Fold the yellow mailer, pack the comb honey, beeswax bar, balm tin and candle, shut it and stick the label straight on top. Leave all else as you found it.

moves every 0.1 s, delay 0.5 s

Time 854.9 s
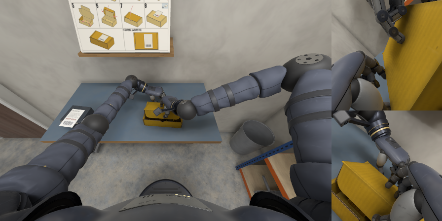C551 R496619346473594522477471593033t515513624i515578625m506544573r490540564l479539558e587544316 L495632372540591494410541515027t515482624i515424625m506456574r490460566l478461560e432594308 E500552

Rt500501500r499501499
Rt499503500i501493500
Rt498506499i501489499r500501499
R500502499495499498500m500501499r500501499l500500499
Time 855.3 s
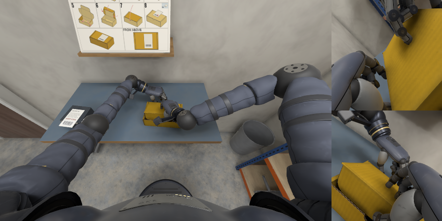C551 R496621344472593523478471593033t516514624i514581625m506544569r491540561l479539555e587547316 L495632372540591494410541515027t515482624i515424625m506456574r490460566l478461560e432594308 E500552

R500503498489497497500
R500504498486496496500t499505500i501491500r500501499
R500506498485497495500m500500499r500501499e492479501
R500507499487497496500i501494500e490482501 Li499499499
R499509499490498497500m500499500e490490502
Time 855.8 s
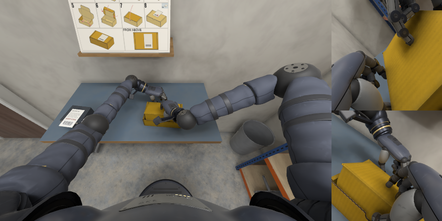C551 R496621344473594522478472593033t516514624i514580625m506544567r490541560l478540555e586546316 L495632372540591494410541515027t515482624i515424625m506456574r490460566l478461560e432594308 E500552

R499509499494499498500t500499500i500501500m500499505r500498504l501499503
R500507499t500495500i500505500m500500506r500499504l500499503 Li500500501
R501506499i500506500m500500506
R500500501500500500500i500506500m500500504r500500502l500500502
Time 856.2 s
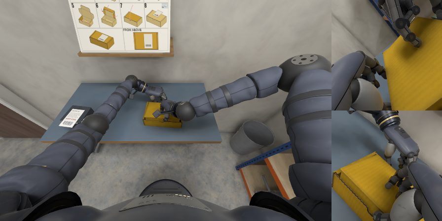C551 R496623342478598502472492596029t515517624i515577626m506544566r490542559l478540554e584538316 L495632372540591494410541515027t515482624i515424625m506456574r490460566l478461560e432594308 E500552

Ri500506500r500500502 Li501501500
R499500502r500500502l501500502
Ri500500501r500500502
Rl500500501
